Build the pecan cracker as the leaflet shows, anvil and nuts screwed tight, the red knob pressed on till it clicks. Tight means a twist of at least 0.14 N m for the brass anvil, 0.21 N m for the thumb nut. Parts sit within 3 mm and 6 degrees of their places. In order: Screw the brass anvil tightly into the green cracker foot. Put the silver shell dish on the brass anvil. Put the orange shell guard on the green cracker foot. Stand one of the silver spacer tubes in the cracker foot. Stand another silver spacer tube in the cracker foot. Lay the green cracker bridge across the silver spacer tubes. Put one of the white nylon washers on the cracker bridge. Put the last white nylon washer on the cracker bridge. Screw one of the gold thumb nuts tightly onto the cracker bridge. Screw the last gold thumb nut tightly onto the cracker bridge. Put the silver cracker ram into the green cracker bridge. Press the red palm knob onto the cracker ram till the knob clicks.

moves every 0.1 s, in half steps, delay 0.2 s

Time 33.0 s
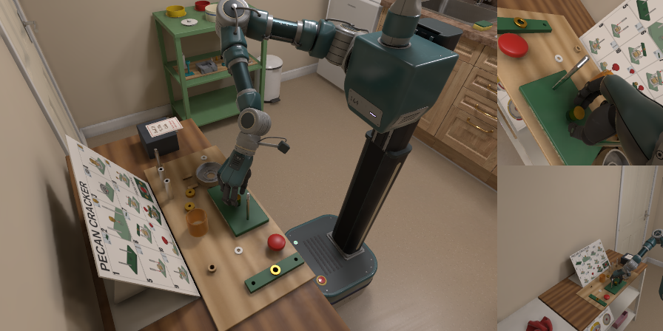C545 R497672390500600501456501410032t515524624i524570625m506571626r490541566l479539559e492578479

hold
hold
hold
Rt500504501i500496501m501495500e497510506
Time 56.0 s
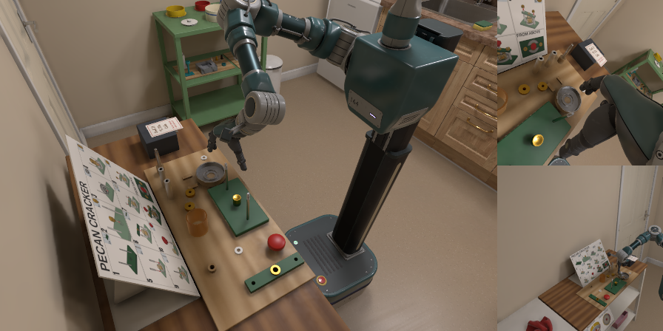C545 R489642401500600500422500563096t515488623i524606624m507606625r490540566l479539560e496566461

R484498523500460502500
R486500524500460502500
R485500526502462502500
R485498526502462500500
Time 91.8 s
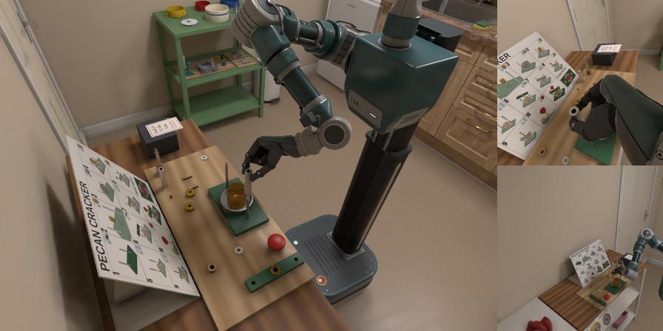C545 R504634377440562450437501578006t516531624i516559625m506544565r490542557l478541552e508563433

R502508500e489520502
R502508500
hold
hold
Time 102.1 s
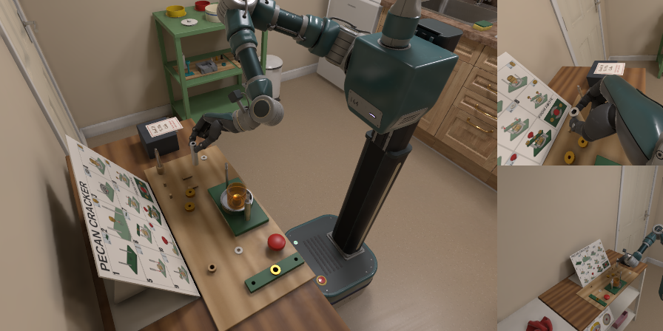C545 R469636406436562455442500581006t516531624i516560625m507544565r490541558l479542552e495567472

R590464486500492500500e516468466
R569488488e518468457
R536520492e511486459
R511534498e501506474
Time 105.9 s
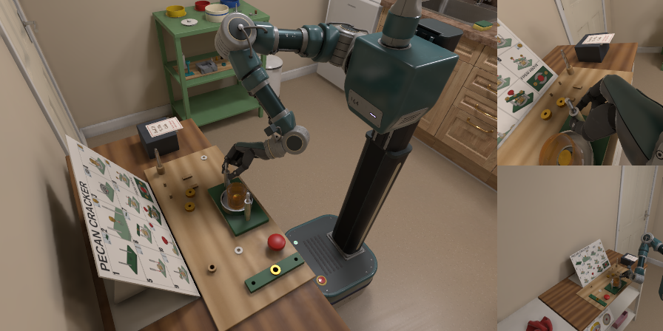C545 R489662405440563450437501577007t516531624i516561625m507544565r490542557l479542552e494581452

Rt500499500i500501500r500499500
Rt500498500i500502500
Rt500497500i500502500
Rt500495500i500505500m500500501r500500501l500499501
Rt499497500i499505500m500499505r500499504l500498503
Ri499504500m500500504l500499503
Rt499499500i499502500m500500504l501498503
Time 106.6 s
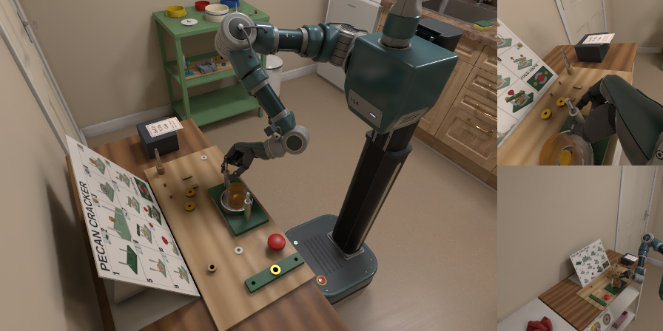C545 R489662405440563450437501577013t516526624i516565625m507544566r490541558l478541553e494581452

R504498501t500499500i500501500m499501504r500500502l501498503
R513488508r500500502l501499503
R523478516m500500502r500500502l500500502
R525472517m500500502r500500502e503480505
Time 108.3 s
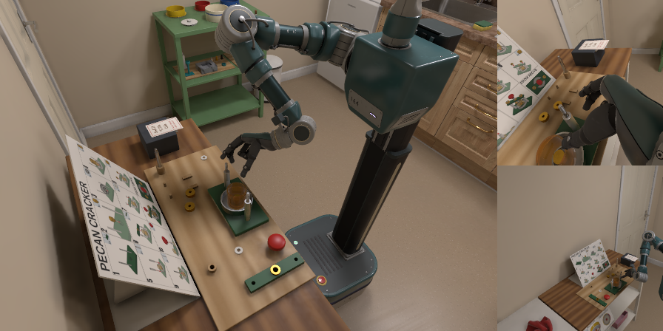C545 R493657408440563450437501577087t515492624i521600626m505588626r491540566l479539559e495577453

hold
hold
hold
hold
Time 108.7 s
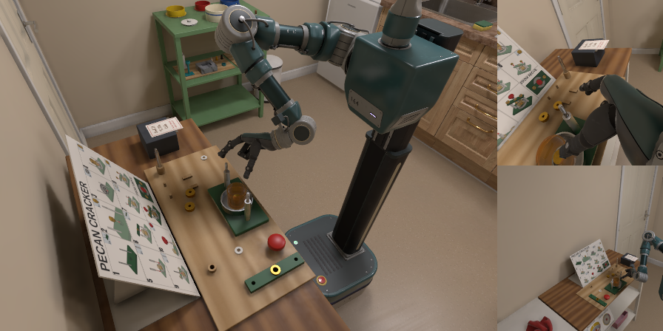C545 R493657408440563450437501577096t515488623i523605625m506606626r491540566l479539559e495577453

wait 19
R502472498t500510502i500494501m500494500
R503444496500498500500t500515502i500489501m500489500
R505438485504488501500t500515501i501490500m500489500
R505452472508476499500t500510500i501494499m500489500
R503470462512466500500t500508499i500493499m500489500
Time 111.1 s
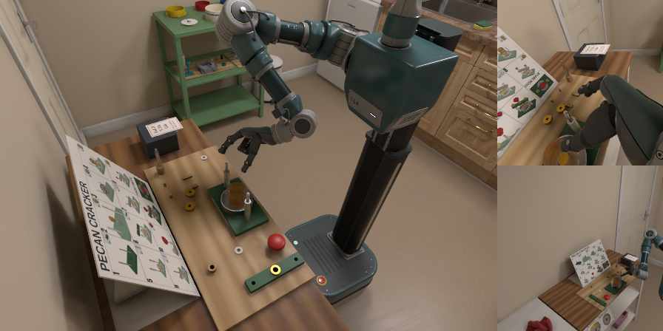C545 R493649408441563450436501576082t515499625i523595627m506598626r491540566l479539559e495573456

R504486458512464500500t500511500i500490500m500488500
R504494458513462498500t500505500i500489500m500488500
R504496458513462498500t500504500i500495500m500495500
R503496460513462498500t500502500i500496500m500495500
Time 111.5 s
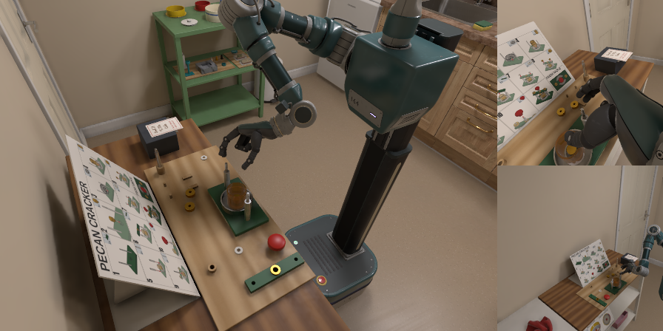C545 R494645400454568443420496559058t515511625i524585626m506584626r491540566l479539559e497564458

R504498458512464500500t500503500i500497500
R504498458512464500500t500501500i500498500e510476510
R504496456513462498500t501511498i500494499m500494498r500501498l500501499e510478514
R504496458513462498500t500502500i500498500m500499500r499500500l500500501e497500528
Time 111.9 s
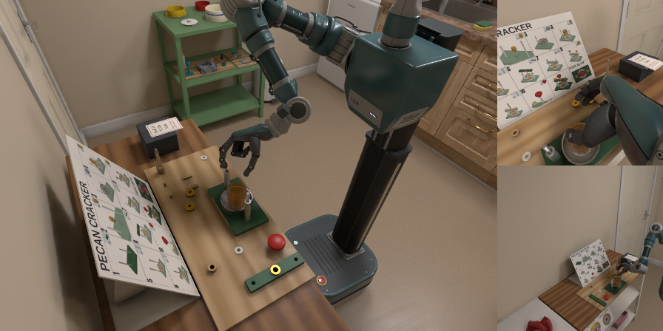C545 R495645391471573439407492535049t515514625i524579626m506578626r491540566l479539559e499559461

R504496458513464498500t500499500i500500499m500501500l500500501e483524540
R504498458513464498500i500502500r500500501e481530539
R502498458512464500500e486524530
R504498456512462500500e490518521
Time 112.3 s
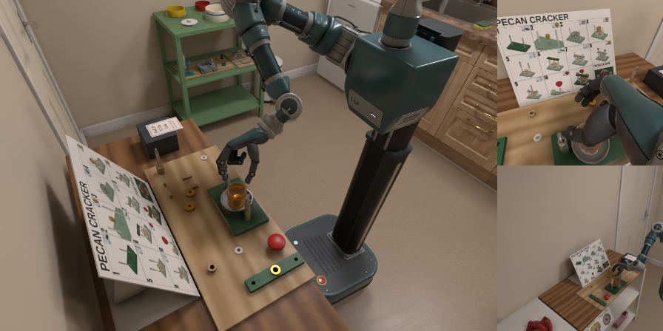C545 R496644382488580440401492508045t515517624i524577625m506577625r490540566l478539560e499559466

R506498456512462500500e491520519
R508496459510464502500e492518513
R509498461510464502500e500500498
R509498463511462504500e511476484
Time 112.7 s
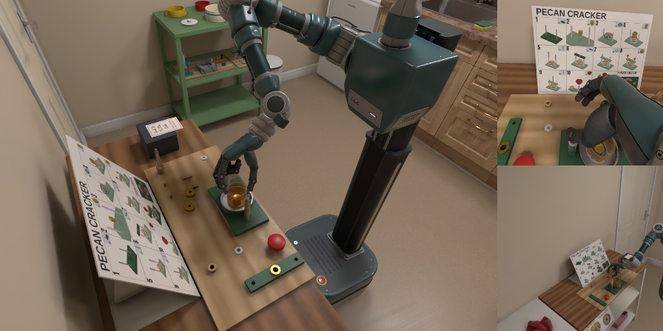C545 R497645373504585447402493481047t515516624i524578625m506578625r490540566l478539560e496563470

R511498461511462504500e514470476
R513496462509462506500e515474474
R512498466509464506500
R512498468509464506500
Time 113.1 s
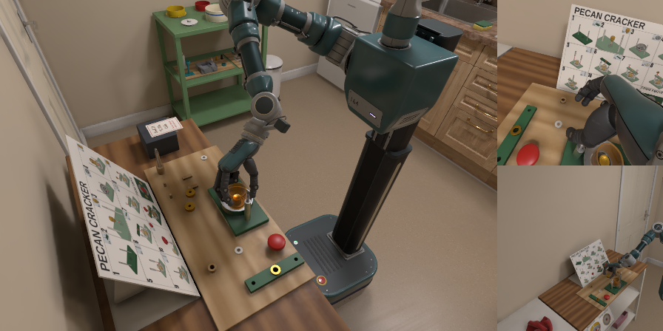C545 R499645366515589456411493455047t515516624i524578625m506578625r490540566l478539560e498560467

R514498466509464508500
R516498466506462509500
R518498469506462509500
R518498471506464509500
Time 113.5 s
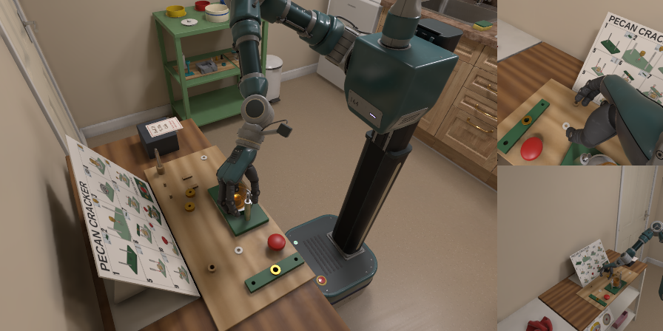C545 R502645359521592467427493432047t515516624i524578625m506578625r490540566l478539560e502555460

R520498471506464509500
R521500473506462511500
R521498473504462511500
R521498473504464511500
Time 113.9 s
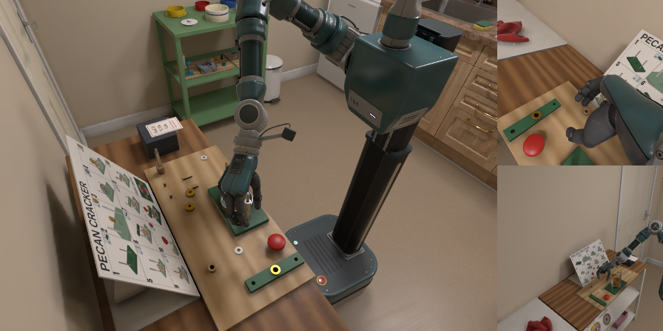C545 R505644354523595477448492415047t515516624i524578625m506578625r490540566l478539560e508549450

R523498476504464511500
R524500478504464513500e517502464
R522500478504464513500e507510475
R522500478502464513500e502514476
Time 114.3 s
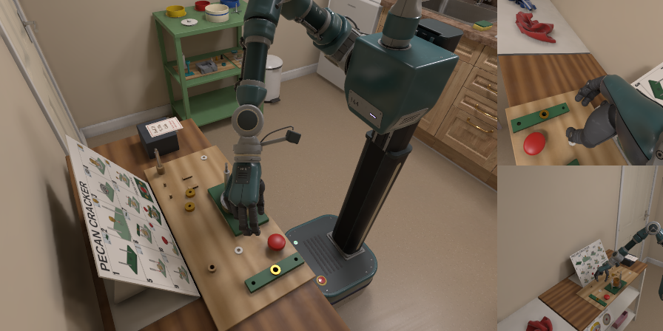C545 R509644349520597486474492404047t515516624i524578625m506578625r490540566l478539560e516545440

R522500478502464513500e500516480
R524500478504462513500e495520481
R524502480504464511500e493524481
R522506480502464511500e500522476
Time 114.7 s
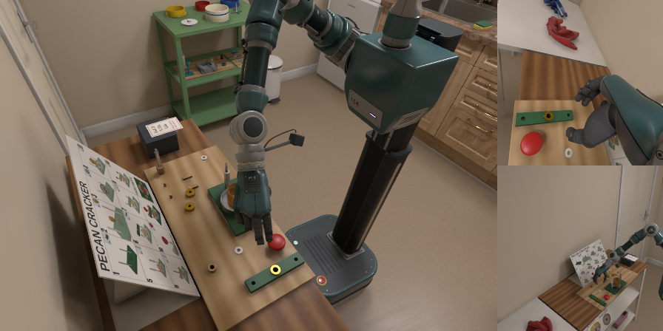C545 R513645345514599493501492400047t515516624i524578625m506578625r490540566l478539560e517547435

R524512478502464513500
R524518478502464513500
R524526478504464513500
R520546481502468511500
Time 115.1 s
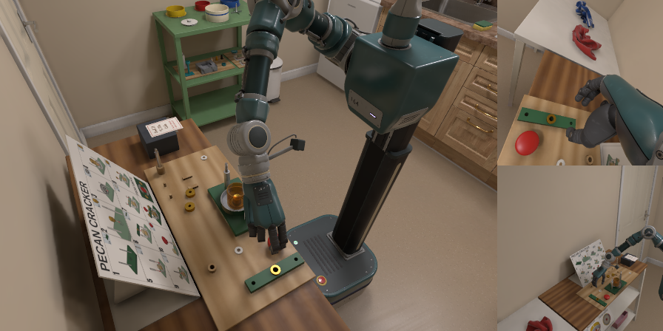C545 R517646340507600498528496404047t515516624i524578625m506578625r490540566l478539560e517551430

R517566485503472509500
R512582492501484504500
R505582497500494502500
R502554502
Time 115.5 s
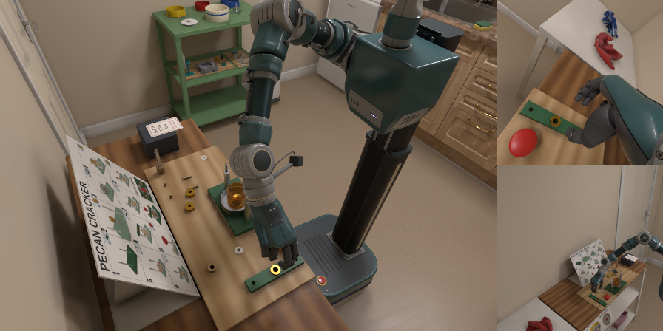C545 R521657337500600500548500413047t515516624i524578625m506578625r490540566l478539560e519559422

R502520502
hold
hold
hold
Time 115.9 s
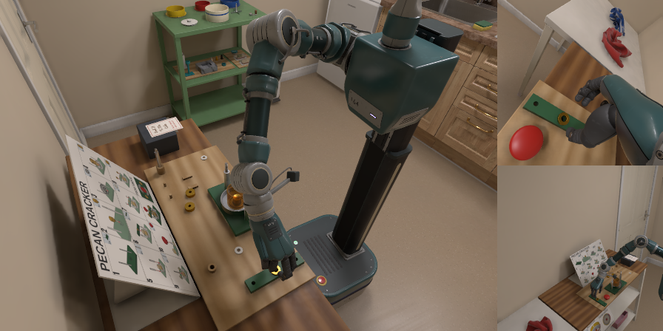C545 R521667336500600500549500413047t515516624i524578625m506578625r490540566l478539560e517567419

hold
R500500502
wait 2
R502498502
hold
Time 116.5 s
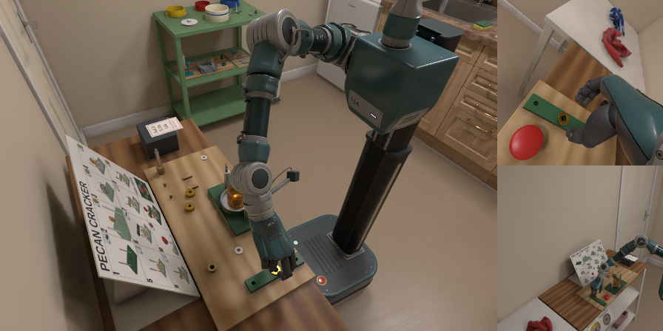C545 R521667337500600500549500413047t515516624i524578625m506578625r490540566l478539560e517567419

R502502502
R502522500
R502540500
R502532500
R502512500
hold
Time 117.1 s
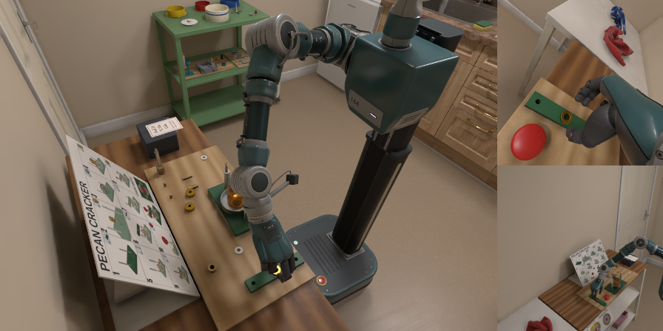C545 R521671337500600500549500413047t515516624i524578625m506578625r490540566l478539560e516570418

hold
hold
R503516505
R505532505
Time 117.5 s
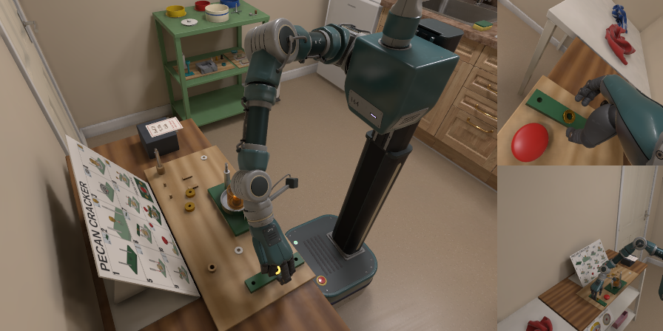C545 R521673337500600500549500413047t515516624i524578625m506578625r490540566l478539560e516571418

R505538505
R502530502500498502500
R502518502
R502506500
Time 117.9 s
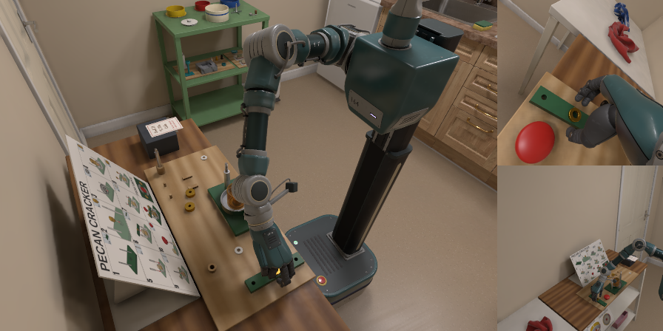C545 R521678337500600500549500413047t515516624i524578625m506578625r490540566l478539560e515575417

hold
hold
Rt500506500i500495500m500495500
hold
Rm500495500
